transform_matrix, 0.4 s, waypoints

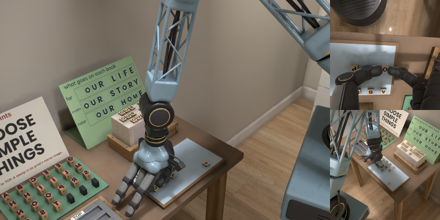R 543 115 797, 2 6 -100, 29 96 6, 11, tips 0 -18 158, 30 124 157, 0 16 160, -30 123 158. Camera 131 787 1608, 40 -73 -56, -88 -47 -2
matrix: -0.957 0.288 0.018 0.543 0.289 0.955 0.061 0.115 0.000 0.064 -0.998 0.797; gripper: 0.011; thumb: 0.000 -0.018 0.158; index: 0.030 0.124 0.157; middle: 0.000 0.016 0.160; ring: -0.030 0.123 0.158

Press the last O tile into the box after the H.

matrix: -0.957 0.289 0.018 0.543 0.289 0.955 0.061 0.115 0.000 0.064 -0.998 0.796; gripper: 0.000; index: 0.030 0.118 0.163; middle: 0.000 0.012 0.158; ring: -0.030 0.118 0.163
